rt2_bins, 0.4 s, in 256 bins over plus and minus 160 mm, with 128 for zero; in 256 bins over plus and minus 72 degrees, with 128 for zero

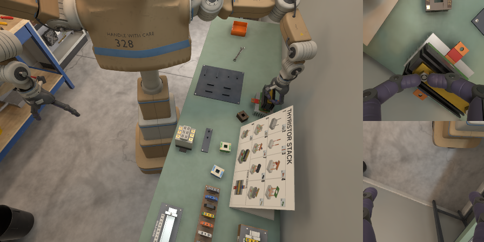R 314 -352 290, 0 0 -100, 0 100 0, 126, tips 0 -74 146, 0 74 147. L 231 609 127, 0 0 -100, -93 -36 0, 7, tips 0 13 130, 0 -11 131. Base. Camera 773 87 918, -51 6 -86, 12 99 -1

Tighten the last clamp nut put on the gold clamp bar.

0 128 128 128 128 128 128 0 128 128 128 128 128 128 128 127 128 127 128 47 255 128 128 128 128 128 128 128 128 128
